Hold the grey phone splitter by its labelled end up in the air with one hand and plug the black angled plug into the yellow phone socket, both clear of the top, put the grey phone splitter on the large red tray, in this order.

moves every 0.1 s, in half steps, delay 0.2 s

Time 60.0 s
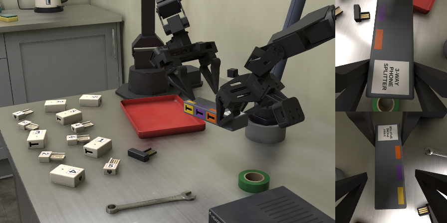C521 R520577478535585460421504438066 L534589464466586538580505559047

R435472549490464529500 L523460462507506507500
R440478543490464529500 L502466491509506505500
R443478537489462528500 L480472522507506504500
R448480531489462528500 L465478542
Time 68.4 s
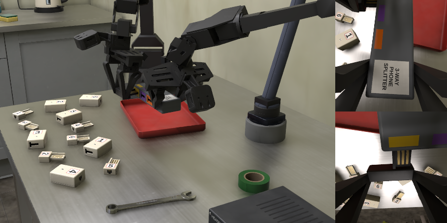C521 R472585503488599496543501410053 L501587486472585545589506544047

R515480498 L481462491506492505500
R520480496494496497500 L475460483506488505500
R525480496493494496500 L469460472507484504500
R535482499495494493500 L460460461509478502500
R545484503498494493500 L450458447510470501500
R557484511501498490500 L446460438511460497500
R568484518505502488500 L441460431512452495500
R565486518504502490500 L444460436512456495500
R563484516504500490500 L446460441511458497500
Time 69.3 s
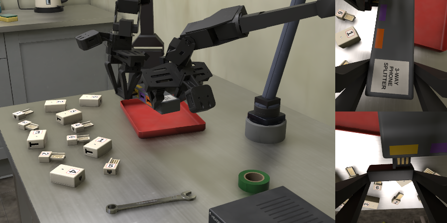C521 R474585503489599497542502409053 L500587484472585545588504547048

R562484512 L445460445
R557484511502494491500 L445458448513460501500
R556484510 L443458449
hold
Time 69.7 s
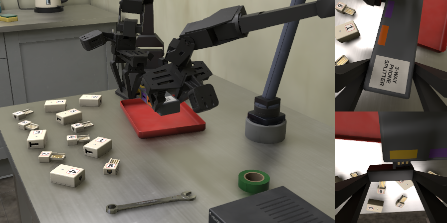C521 R476585505489599500537504407053 L501587484474586544586500551050

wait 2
R541484502497492492500 L446458452511466502500
R534484501495496490500 L449456452510470504500
R538482502495494490500 L445458448511468502500
R544482505498494490500 L442458442511464502500
R548482506
R550482507500492492500 L442458442511462502500
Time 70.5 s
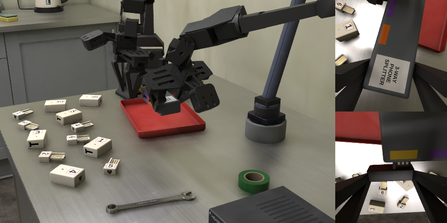C521 R476585505489599501536505407053 L501587484475586544586499552050

R551482509 L441460439513460501500
R554482508
R551482509
hold
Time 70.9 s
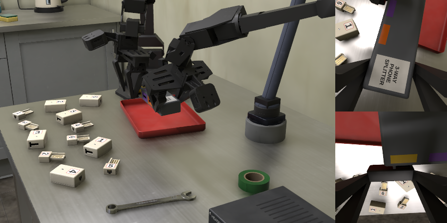C521 R477585506490599502536505407053 L501587484475586544585498553051

hold
R544482505497490492500 L441460439
R544482502495490490500 L440458438510466504500
R548482503 L440458438510464504500
R548482506497490492500 L438458437
L438458437511462502500
hold
R548482506
L437458435
R546482506 L441458439510464504500
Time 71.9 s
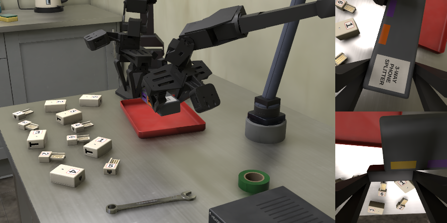C521 R478585506489599501537505407053 L501587483475586544584497554051

R531480504497494495500 L457460458510474504500
R517480502494496497500 L475462480506488505500
R504478496494494500500 L490462499506498508500
R492476491492490503500 L502462515503510511500
R488474486490486505500 L510462525501518514500
R485474484489486506500 L513464530499524516500
R486474482488488505500 L513464530499522516500
R491476484488492505500 L512464529501518514500
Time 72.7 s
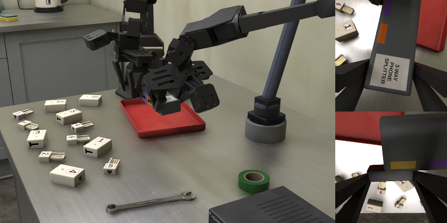C521 R477585505488599501542506410053 L502587484475586544586499550049

R498476487489496501500 L502462518503508511500
R505478494490500499500 L493462507505502510500
L492462506506500508500
R507478495
hold
R507478495493500499500
hold
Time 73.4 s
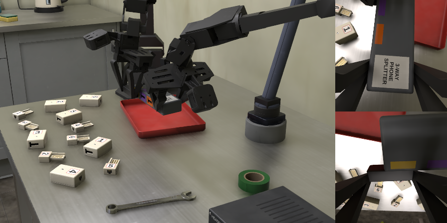C521 R477585505487599500546506411053 L502587484475586544588502547047

hold
R507478495493500499513
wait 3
R501474496 L495460506
R491450489 L497454506508500509500
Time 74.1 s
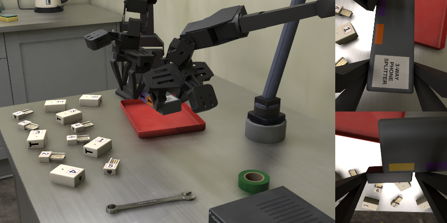C521 R477585505487599500546505411066 L502587484475586544588502547047

R479424484490500499500 L503448511506500511500
R463402494487500499500 L505454539505506510500
R448396513 L505464575502512507500
R440406540 L499476612500522506500
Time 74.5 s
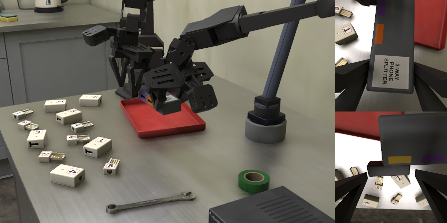C521 R476581504488599500546506412066 L502587485475586544588502547047

R435422560 L492506632496532502500
R433440574492500500500 L485526640496538502500
R434454583 L479536637496542502500
R437462583 L477556622499538501500
